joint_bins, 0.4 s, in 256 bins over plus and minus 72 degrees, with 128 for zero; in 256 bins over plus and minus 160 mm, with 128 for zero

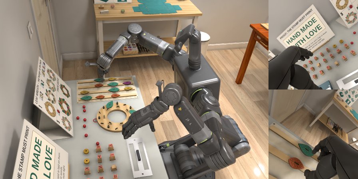R joints 120 40 -115 95 81 -106 138, 531 -309 886, 0 -1 -100, 2 -100 1, 30, tips 15 16 124, 15 77 126, 6 43 74, -9 40 66, -21 39 60. L joints 119 76 -62 109 89 -101 32, 425 384 1109, 2 0 -100, -100 0 -2, 96, tips 15 12 123, 21 -106 124, 4 -106 125, -13 -107 122, -28 -104 102. Torso joints 182. Base. Camera 597 1098 1898, -16 -77 -62, -98 17 3

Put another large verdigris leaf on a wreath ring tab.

125 130 125 117 129 128 131 78 128 128 128 128 128 128 128 128 128 128 128 128 128 128 128 128 128 128 128 128 128 128 255 128 128 128 128 128 128 128 128 128 128 128 128 128 128 128 128 128 128 128
